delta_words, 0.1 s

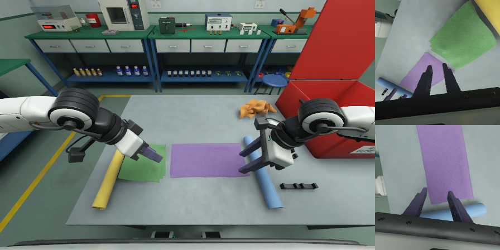R 205 431 205, -26 96 7, 30 1 95, 57. L -112 392 210, 35 93 14, -73 18 66, 28. Base. Head 0 48. Camera 1301, 0 74 67, 100 0 0

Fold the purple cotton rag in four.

R left 13 down 1 away 6 tipnear 2 cw 8 tipright 1 open 5 L left 9 up 5 away 9 tipnear 3 ccw 7 tipright 3 B500500500
